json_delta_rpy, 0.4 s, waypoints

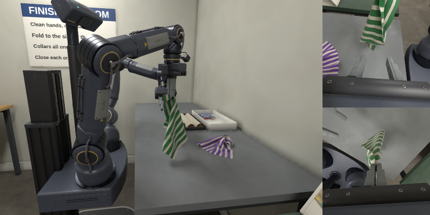R 372 -133 300, 0 0 -100, 63 -78 0, 2. L 386 10 207, 0 -74 -67, -100 0 0, 46. Base. Camera 228 -818 401, 15 96 -22, 99 -15 1

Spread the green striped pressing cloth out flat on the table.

{"right": {"position": {"x": -0.2, "y": 0.6, "z": 4.6}, "rotation": {"roll": -0.1, "pitch": -0.2, "yaw": -14.3}, "grip": 0.03}, "left": {"position": {"x": 0.6, "y": -12.8, "z": 10.3}, "rotation": {"roll": -2.4, "pitch": -0.1, "yaw": 0.0}}, "base": {"forward": 0.0, "left": -0.2, "turn_left": 0.0}}
